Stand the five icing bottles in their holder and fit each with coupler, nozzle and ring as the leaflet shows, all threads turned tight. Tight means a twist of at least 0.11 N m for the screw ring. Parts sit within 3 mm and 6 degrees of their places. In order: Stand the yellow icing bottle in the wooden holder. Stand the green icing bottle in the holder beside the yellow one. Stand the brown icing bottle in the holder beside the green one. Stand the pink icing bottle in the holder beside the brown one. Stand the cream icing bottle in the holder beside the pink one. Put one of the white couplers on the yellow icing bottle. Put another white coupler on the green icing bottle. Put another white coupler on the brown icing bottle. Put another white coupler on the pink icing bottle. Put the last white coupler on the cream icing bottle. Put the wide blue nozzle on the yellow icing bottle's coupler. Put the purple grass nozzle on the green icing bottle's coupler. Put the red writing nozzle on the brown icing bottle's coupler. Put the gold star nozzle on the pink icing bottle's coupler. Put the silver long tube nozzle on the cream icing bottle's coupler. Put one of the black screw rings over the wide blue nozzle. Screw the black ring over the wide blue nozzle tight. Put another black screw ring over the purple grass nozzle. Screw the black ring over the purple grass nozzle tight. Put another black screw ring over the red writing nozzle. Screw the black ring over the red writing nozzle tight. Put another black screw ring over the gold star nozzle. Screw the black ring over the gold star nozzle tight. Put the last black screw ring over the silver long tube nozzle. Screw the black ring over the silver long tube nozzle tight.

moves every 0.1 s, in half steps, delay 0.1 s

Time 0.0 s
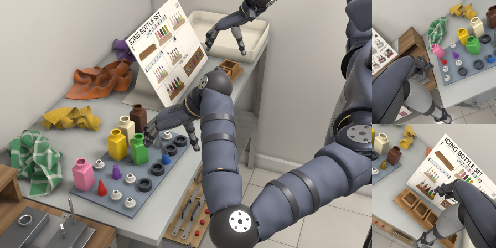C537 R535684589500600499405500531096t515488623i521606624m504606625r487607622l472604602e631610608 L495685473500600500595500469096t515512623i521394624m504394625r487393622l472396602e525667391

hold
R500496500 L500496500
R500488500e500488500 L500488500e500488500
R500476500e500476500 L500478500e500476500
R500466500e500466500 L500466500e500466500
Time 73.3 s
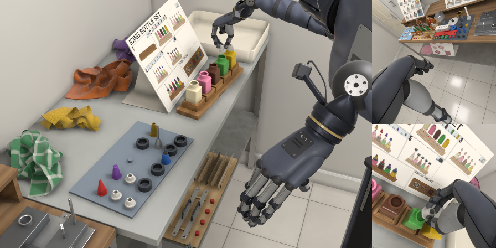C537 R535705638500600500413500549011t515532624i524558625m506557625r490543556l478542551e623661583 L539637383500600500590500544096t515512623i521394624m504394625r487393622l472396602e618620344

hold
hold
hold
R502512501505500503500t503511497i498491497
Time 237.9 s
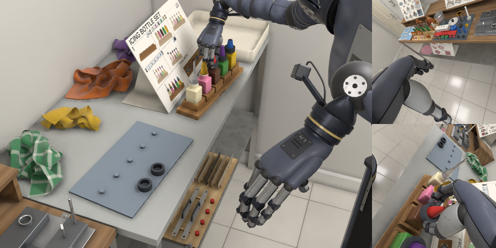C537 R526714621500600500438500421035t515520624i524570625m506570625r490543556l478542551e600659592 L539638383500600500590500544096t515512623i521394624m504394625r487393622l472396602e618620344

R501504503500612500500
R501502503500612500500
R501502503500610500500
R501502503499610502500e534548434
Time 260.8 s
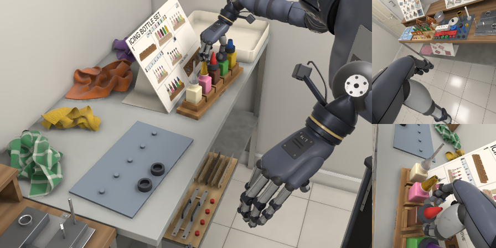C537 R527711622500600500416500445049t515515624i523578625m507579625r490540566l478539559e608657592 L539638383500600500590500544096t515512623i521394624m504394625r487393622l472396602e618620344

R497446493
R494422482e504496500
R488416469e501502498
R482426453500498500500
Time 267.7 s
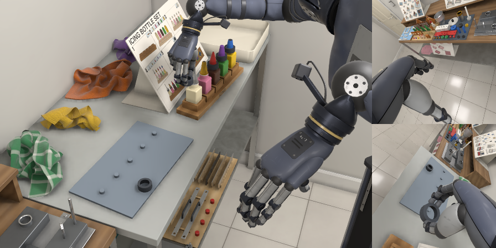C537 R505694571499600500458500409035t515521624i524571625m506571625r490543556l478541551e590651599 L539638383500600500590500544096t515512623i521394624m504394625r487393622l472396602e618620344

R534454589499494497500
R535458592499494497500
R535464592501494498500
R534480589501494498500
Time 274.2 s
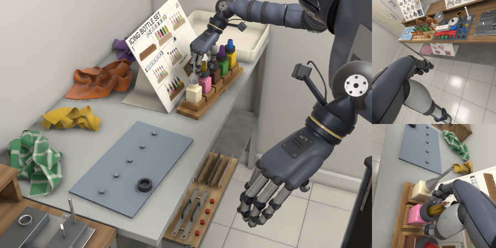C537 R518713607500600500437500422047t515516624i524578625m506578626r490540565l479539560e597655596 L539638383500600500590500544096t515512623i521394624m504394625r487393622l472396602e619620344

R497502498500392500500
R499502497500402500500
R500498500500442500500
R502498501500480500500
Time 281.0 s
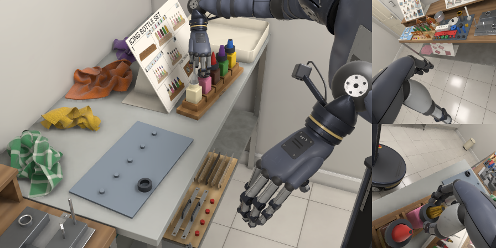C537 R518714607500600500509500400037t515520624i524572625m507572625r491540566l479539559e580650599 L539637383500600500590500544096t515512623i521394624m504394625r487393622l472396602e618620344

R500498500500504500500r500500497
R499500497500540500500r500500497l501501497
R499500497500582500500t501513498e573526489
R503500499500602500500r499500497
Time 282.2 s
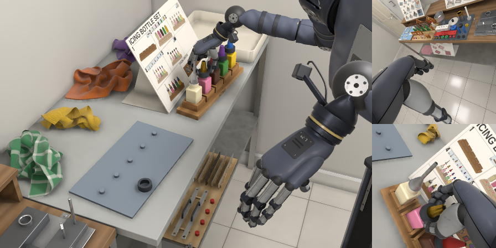C537 R518714607501600500401501516036t514521624i524571626m506572625r490541557l479540552e615672575 L539637383500600500590500544096t515512623i521394624m504394625r487393622l472396602e618620344

R499502502502608501500r500501499l500501499
R502502501501608498500e436568421
R502502501501608498500e418552435
R501502503501610498500
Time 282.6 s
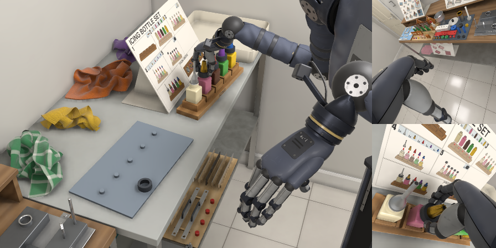C537 R518714607499600500443500582036t514521624i524571626m506572625r490542556l478542551e603687558 L539638382500600500590500544096t515512623i521394624m504394625r487393622l472396602e618620344

R502502501499604497500
R501500498499568497500
hold
R502500501501504498500
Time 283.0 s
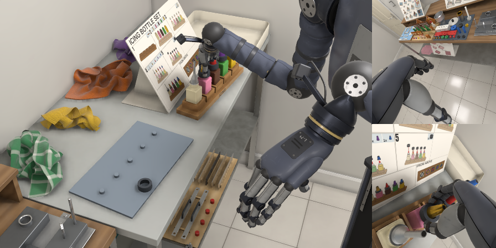C537 R518714607499600500499500600035t514521624i524571626m506572625r490542556l478542551e588691550 L539638382500600500590500544096t515512623i521394624m504394625r487393622l472396602e618620344

hold
hold
hold
Rt501511498m501494498r499501500
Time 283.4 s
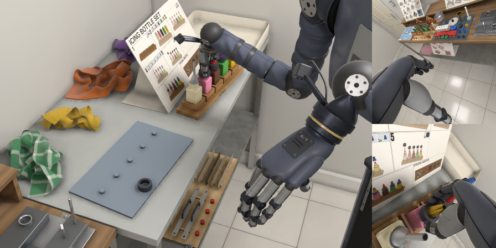C537 R518714607500600500500500600035t514521624i524571626m506572625r490542556l478542551e588691550 L539637383500600500590500544096t515512623i521394624m504394625r487393622l472396602e618620344

R500496500t501504499i500498499m500498499r500501500
Rt500499500i500501500m500501500r500499500
R501494498500494500500t500498500i500502500m499502500r500499500e508496510
R501496498500456500500t500497500i500503500m500503500e547490527
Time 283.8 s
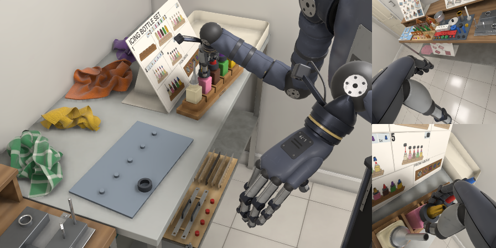C537 R518714607500600500499500600038t514520624i524572625m506573625r490542556l478542550e589691551 L539638383500600500590500544096t515512623i521394624m504394625r487393622l472396602e618620344

R502498501500416500500t500496500i500504500m500504500
R504498500500398500500t500496500i500505500m500504500r500499504l500500503
R503498502500394500500t501498500l500499503
R501500503499394502500m500501500r500499507l501498506
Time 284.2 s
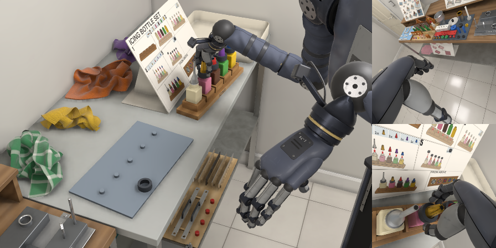C537 R518714607501600500443500582047t514516624i524577626m506577625r490541558l478542552e608684562 L539638382500600500590500544096t515512623i521394624m504394625r487393622l472396602e618620344

R499500502497394501500l500499503
R497498501497394501500r500500504l501498503
R499498502499394502500r500500502l501499503
R501498503499396502500r500500502l501499503e486432571
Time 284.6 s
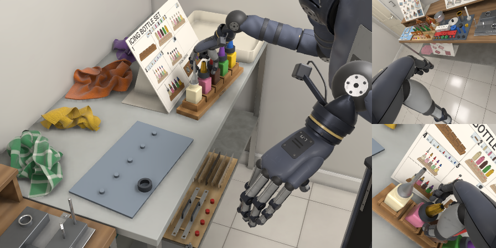C537 R518714607501600500401501517048t515515624i524578625m506578625r490540564l479539556e617666582 L539637383500600500590500544096t515512623i521394624m504394625r487393622l472396602e618620344

R499500502499398502500r500500502
R497500501497398501500
R497502501497396501500l500500501
R497502501499394502500
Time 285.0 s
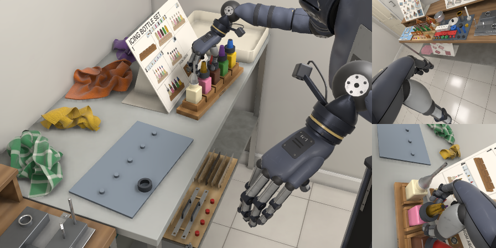C537 R518714607501600500418501443048t515515624i524578625m506578625r490540566l479539559e604657593 L539637383500600500590500544096t515512623i521394624m504394625r487393622l472396602e618620344

R498502499499394502500
R498502499500394500500
R498502499500400500500
R498500499500434500500
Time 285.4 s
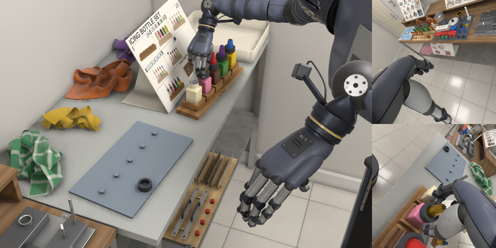C537 R518714607500600500482500402048t515515624i524578625m506578625r490540566l479539560e584651599 L539637383500600500590500544096t515512623i521394624m504394625r487393622l472396602e619620344

hold
hold
hold
Rt500503500i500496500m501496500
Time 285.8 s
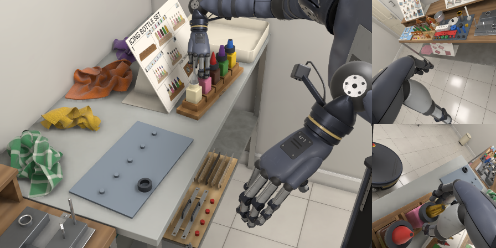C537 R518714607500600500502500400048t515515624i524578625m506578625r490540566l479539560e581650599 L539638383500600500590500544096t515512623i521394624m504394625r487393622l472396602e618620344

R500500500t500505500i500495500m501495500
Ri500495500m500495500
Rt500504500i500494500m500495500
Rt500504500i500494500m500494500
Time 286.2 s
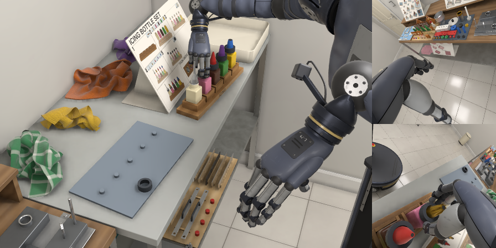C537 R517714607500600500502500400039t515519624i524573626m506573626r490540566l479539560e581650599 L539638383500600500590500544096t515512623i521394624m504394625r487393622l472396602e618620344

Rt500499500i499499500m500499500
Rt501508499i499497499m500497499r500500499l500500499
Rt501517496i499494498m500494497r500500497l500500497
R500500500500504500500t502523494i499490497m499490496l501500497
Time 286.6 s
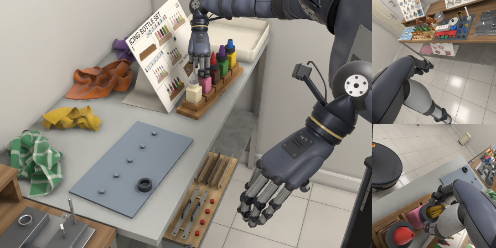C537 R518714607500600500502500400036t515521624i524572625m506571626r490540565l479539559e581650599 L539638383500600500590500544096t515512623i521394624m504394625r487393622l472396602e618620344

R500500500500538500500t501521495r500500497
R499500497500578500500t501521495i498488497m500489496r500500497l501501497
R501500498500598500500m500489497
R502500501500602500500t502521495i499489498r500500497e594530474
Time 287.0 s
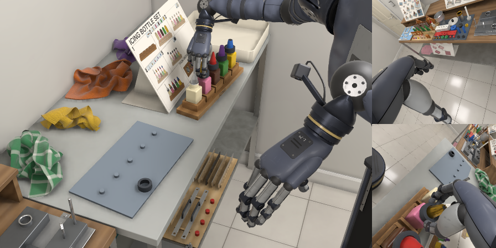C537 R518715607500600500455500411035t514522624i524571625m506571625r490540561l479540555e594655596 L539637383500600500590500544096t515512623i521394624m504394625r487393622l472396602e618620344

R501500503500604500500r500500497l500500498
R499500502502604501500
R500502500502602501500t503521495r500501497l500501498
R502502501500598500500
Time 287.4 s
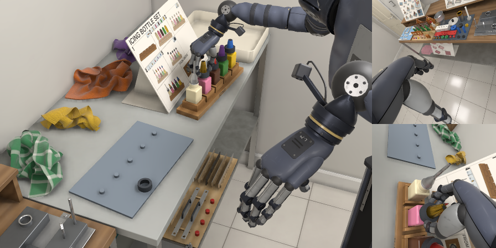C537 R518715607501600501406501467034t514522624i525571625m506571625r490540558l479540553e612660589 L539638382500600500590500544096t515512623i521394624m504394625r487393622l472396602e618620344

R502502501499598502500e539538452
R499502502500598500500
R499502502500600500500r499501499l500501499e494574426
R501502503500604500500
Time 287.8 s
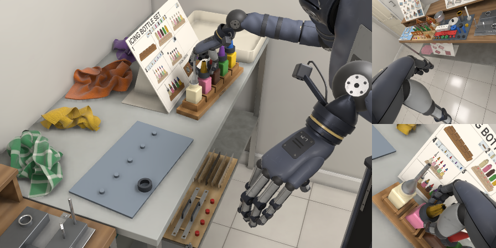C537 R518715607500600500408500538034t515521624i525571625m506571625r490541557l479541552e616671576 L539637383500600500590500544096t515512623i521394624m504394625r487393622l472396602e618620344

R502500501501604498500
R502502501501604498500
R501502503501596498500r500501499
R502500501501584498500
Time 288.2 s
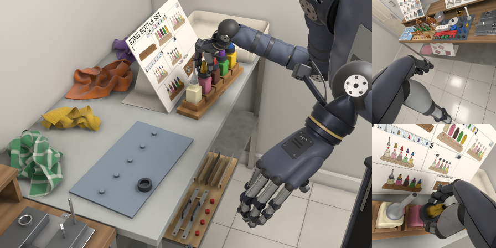C537 R518715607499600500459500591034t514521624i525570625m506571625r490542556l478542551e603686559 L539638382500600500590500544096t515512623i521394624m504394625r487393622l472396602e618620344

R502500501501568498500
R502500501501556498500
R502500501499536497500t506521495r500501500
hold
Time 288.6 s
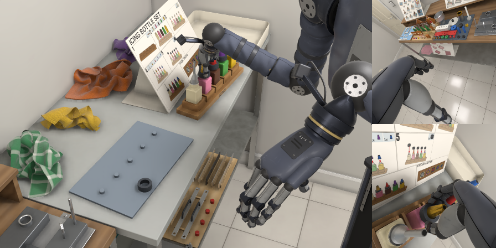C537 R518715607500600500499500600034t511522624i525570625m506571626r490543556l478542551e590690553 L539638382500600500590500544096t515512623i521394624m504394625r487393622l472396602e618620344

Rt508521495i497490498
hold
Rt508520496i498491498m500490497
Rt503509499i499496499m500495499
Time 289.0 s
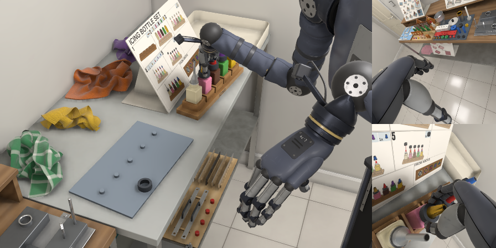C537 R518715607500600500499500600034t513521624i524570625m506571626r490543556l478542551e590690553 L539638383500600500590500544096t515512623i521394624m504394625r487393622l472396602e618620344

R503498499t499500500i501500500m500501500
R503496499t499499500i500502500m500502500
Rt499498500i500503500m500503500
Rt500497500i500504500m500504500
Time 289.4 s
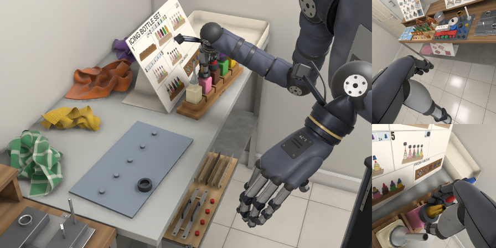C537 R518714607500600500500500600039t512519624i525573626m507573626r490543556l478542551e590690553 L539638383500600500590500544096t515512623i521394624m504394625r487393622l472396602e618620344

Rt501495500i500506500m500505500r500499502l500498502
Rt502496500i499504500r500498506l500498505
Rt502499500r500499504l500499504
Rt502500500r500497504l500499503
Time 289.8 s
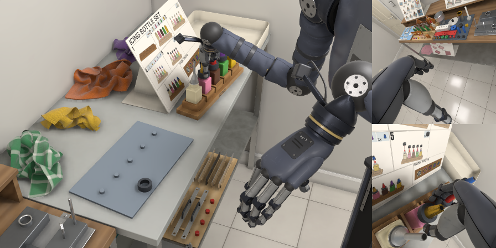C537 R518714607500600500500500600048t513515624i524577626m507578626r490541561l478540555e590690553 L539638383500600500590500544096t515512623i521394624m504394625r487393622l472396602e618620344

Rr500498504l500500502
R498498499500498500500
R499496497500468500500l501500502
R501496498500430500500r500500502e576480537
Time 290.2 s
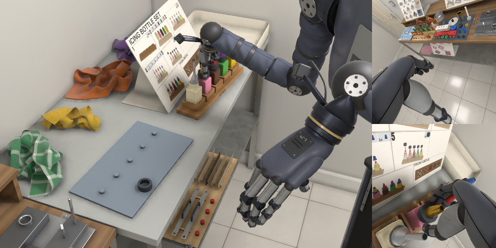C537 R518714607500600500490500600048t514515624i524578626m507578626r490539564l478540557e592690554 L539638383500600500590500544096t515512623i521394624m504394625r487393622l472396602e618620344

R503498502500410500500r500501501l501500502
R502496504499406502500r500501501l500500502
R502494501499404502500
R500494500499404502500
